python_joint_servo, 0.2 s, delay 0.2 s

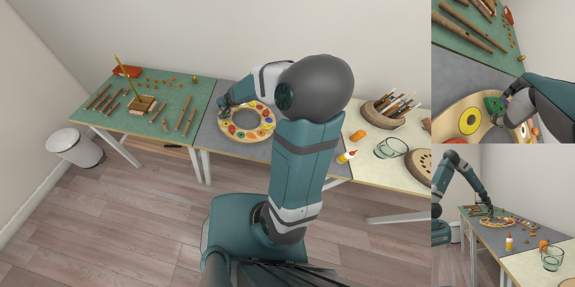R joints -18 20 116 6 -25, 572 169 40, 13 -22 -97, 79 61 -4, 22, tips 14 20 124, 15 68 126, 7 44 66. Torso joints 470. Base. Camera 9 178 628, 53 4 -85, 7 -100 0
arm.servo_j([-0.320, 0.357, 2.018, 0.111, -0.431])
arm.gripper.move(0.022)
arm.move_thumb(0.014, 0.020, 0.124)
arm.move_index(0.015, 0.068, 0.126)
arm.move_middle(0.007, 0.044, 0.066)
torso.move(0.470)
base.move(0.000, 0.000, 0.000)

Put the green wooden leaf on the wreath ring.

arm.servo_j([-0.321, 0.364, 2.023, 0.100, -0.430])
arm.gripper.move(0.030)
arm.move_thumb(0.014, 0.012, 0.124)
arm.move_index(0.015, 0.077, 0.126)
arm.move_middle(0.007, 0.044, 0.067)
